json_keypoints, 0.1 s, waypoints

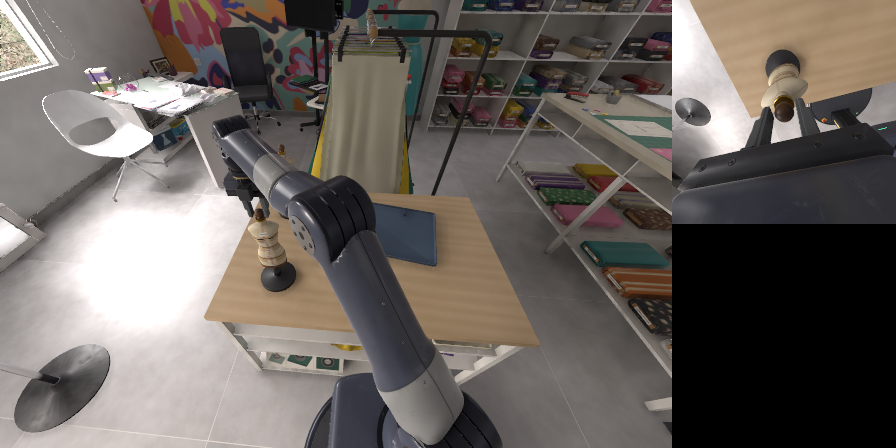R 489 427 1080, -1 -1 -100, 3 -100 1, 34. Base. Head 6 45. Camera 22 163 1534, 70 7 -71, 10 -100 0
{"arm": {"points": [490.1, 428.2, 1200.3, 488.5, 453.6, 1079.9, 490.4, 399.5, 1080.6]}, "base": [0.0, 0.0, 0.000], "head": [0.098, 0.794]}

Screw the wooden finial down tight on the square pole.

{"arm": {"points": [490.6, 427.8, 1200.4, 489.4, 449.5, 1080.1, 490.6, 402.7, 1080.8]}, "base": [-0.1, -1.0, 0.000], "head": [0.092, 0.794]}
